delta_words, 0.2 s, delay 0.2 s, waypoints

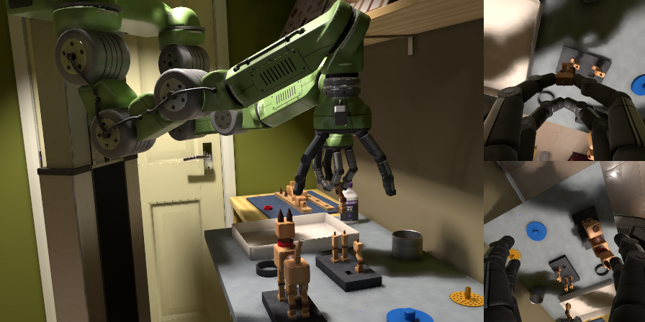R 162 165 731, 0 100 0, -97 0 22, 126, tips 18 -74 147, 18 74 147, -18 74 147, -18 -74 147. L 208 231 1037, 0 100 2, 51 2 -86, 17, tips 18 16 146, 18 -17 146, -18 -5 145, -18 5 145. Base. Camera 436, -1 16 99, 100 5 0

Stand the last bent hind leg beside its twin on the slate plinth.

R right 0 cw 1 L left 3 down 14 near 53 cw 9 close 14t500486494i500522491m500518490r500482490 B500501500
